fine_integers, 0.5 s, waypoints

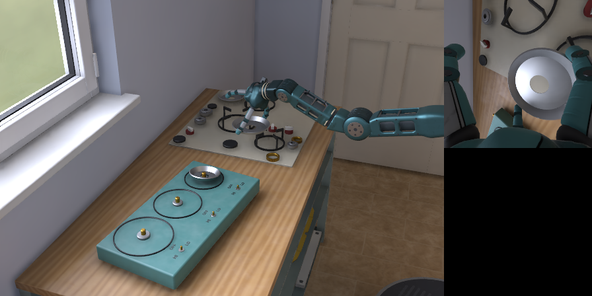R 836 128 137, 56 0 -83, -83 1 -56, 148, tips 0 -97 145, 79 45 148, -79 45 148. Base. Camera -253 1532 1004, 56 -66 -49, -76 -65 -1
83563,12816,13699,-18721,18958,-5764,14780,0,-9668,14464,7861,4538,14809,-7851,4533,14816,0,0,0

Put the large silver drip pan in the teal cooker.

83504,12889,13847,-18715,18961,-5753,14780,0,-9714,14537,7060,4096,15167,-7077,4106,15165,-3542,-512,2988
